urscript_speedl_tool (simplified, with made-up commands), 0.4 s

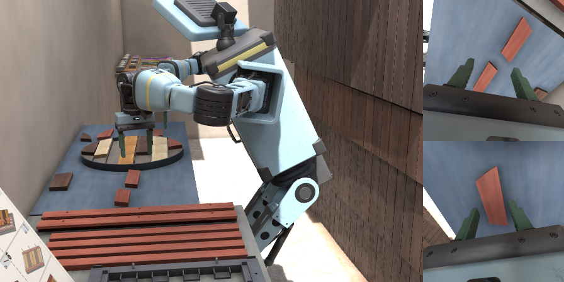R -243 540 2196, 0 100 0, -100 0 -9, 55. L -234 449 1506, 0 100 0, -94 0 -34, 70. Base. Camera 583, 0 27 96, 100 2 0

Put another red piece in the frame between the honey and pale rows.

right: speedl(in_tool([0.001, 0.001, 0.045, 0.00, 0.00, 0.00]), a=5)
right: rq_move(127)
left: speedl(in_tool([0.000, 0.000, 0.000, 0.00, 0.00, 0.00]), a=5)
left: rq_move(93)
set_base([0.000, 0.000, 0.000])
